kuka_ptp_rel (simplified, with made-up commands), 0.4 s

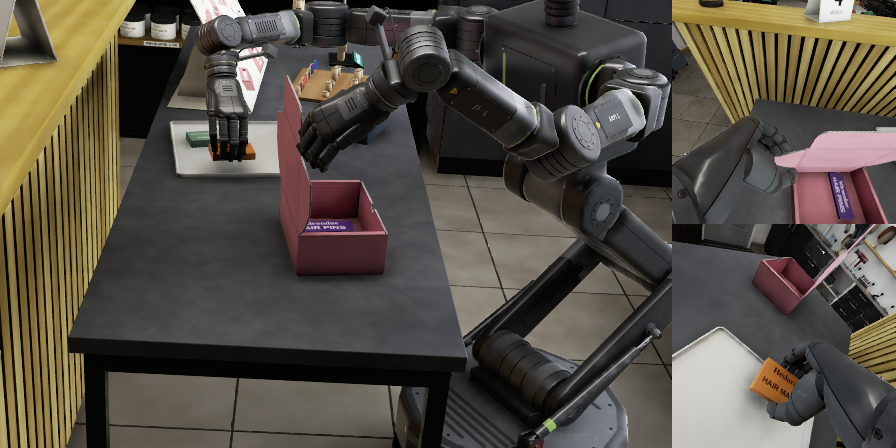R joints 93 48 -79 67 115 -74 -61, 598 -280 850, 1 0 -100, 25 97 0, 49, tips 16 13 124, 21 77 125, 4 77 125, -12 77 122, -27 73 109. L joints 98 24 -39 46 76 -89 26, 687 184 1045, -21 -57 -80, -98 10 18, 26, tips 15 -26 124, 21 -67 125, 4 -68 125, -12 -68 122, -27 -71 110. Torso joints 180. Base. Camera 1488 1409 1614, -51 -75 -43, -84 53 7

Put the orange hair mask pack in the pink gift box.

R: PTP_REL {A1 1.41, A2 2.92, A3 0.53, A4 19.76, A5 -4.45, A6 4.95, A7 17.38}
R: GRIP(34.7)
L: PTP_REL {A1 0.00, A2 -0.05, A3 -0.02, A4 -0.13, A5 -0.01, A6 0.04, A7 -0.07}
L: GRIP(26.4)
